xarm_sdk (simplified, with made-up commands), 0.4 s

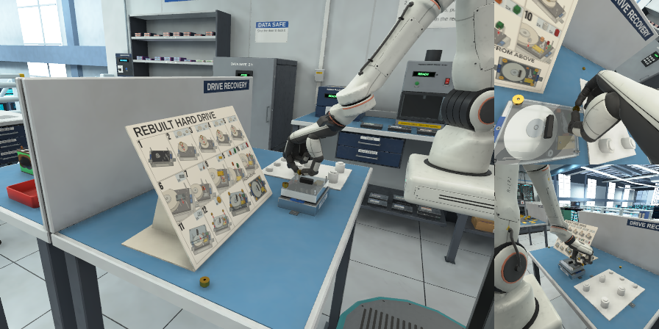R 487 176 53, 3 -1 -100, 93 -37 4, 3, tips 24 49 155, 25 85 157, 9 61 105, -14 57 94, -30 55 85. Base. Camera 218 1053 369, 45 -84 -31, -88 -48 4
arm.set_servo_cartesian([487.3, 176.0, 52.6, 177.8, 0.1, 68.4])
arm.set_gripper_position(19)
arm.move_thumb(24.1, 48.8, 155.5)
arm.move_index(25.3, 84.7, 157.4)
arm.move_middle(8.6, 61.4, 104.9)
arm.move_ring(-13.8, 57.3, 93.9)
arm.move_little(-29.8, 55.2, 84.7)
base.move(0.0, 0.0, 0.0)

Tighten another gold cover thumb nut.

arm.set_servo_cartesian([487.1, 175.3, 52.7, 177.9, 0.1, 61.9])
arm.set_gripper_position(0)
arm.move_thumb(27.7, 73.7, 141.5)
arm.move_index(30.0, 59.7, 142.4)
arm.move_middle(8.6, 61.4, 99.9)
arm.move_ring(-13.8, 57.3, 89.9)
arm.move_little(-28.9, 56.4, 80.0)
